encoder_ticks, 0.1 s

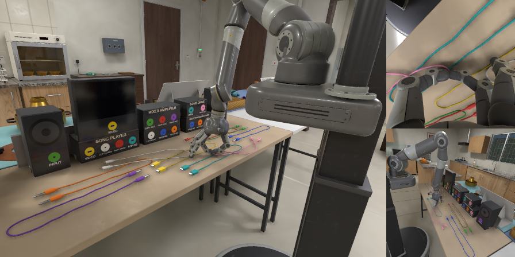R joints 44 54 19 136 52 -18 -110, 368 -117 11, 6 3 -100, 83 56 7, 0, tips 0 -14 158, 30 97 175, 0 4 161, -30 94 176. Torso joints 868. Base. Camera -7 718 437, 47 -82 -32, -86 -51 4
2546,2668,2260,3591,2645,1843,802,0,0,-14,158,30,97,175,0,4,161,-30,94,176,868,0,0,2048

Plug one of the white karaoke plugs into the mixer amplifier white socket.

2504,2679,2246,3580,2670,1838,804,0,0,8,142,30,94,177,0,-29,131,-30,94,176,867,0,0,2048
